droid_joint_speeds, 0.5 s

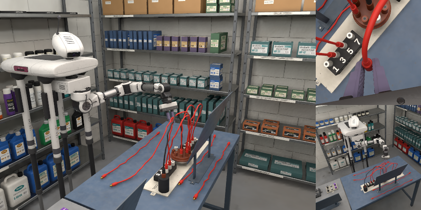R joints -72 98 82 90 -103 -75 20, 810 200 203, 35 -21 -91, -61 -79 -6, 15. Torso joints 675. Base. Camera 1472 -1234 835, -45 84 -31, 88 47 -1

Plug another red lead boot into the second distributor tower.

[-0.09, -0.06, 0.06, 0.44, 0.47, 0.49, -1.02, 1.00, 0.000, 0.000, 0.000, 0.000]
